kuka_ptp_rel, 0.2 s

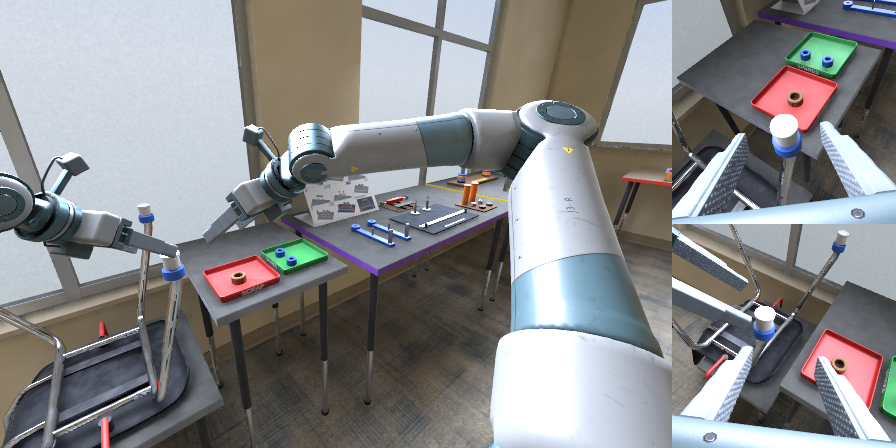R joints -27 123 44 121 -97 43 49, 649 -288 266, 75 25 -61, 31 -95 0, 70. L joints 83 4 -49 80 -116 76 9, 748 -170 228, 43 -65 -62, -83 -55 0, 80. Torso joints 453. Base. Camera 121 -68 478, 66 -66 -36, -71 -71 0

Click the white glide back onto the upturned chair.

L: PTP_REL {A1 1.16, A2 2.69, A3 1.41, A4 4.09, A5 2.13, A6 2.84, A7 1.92}
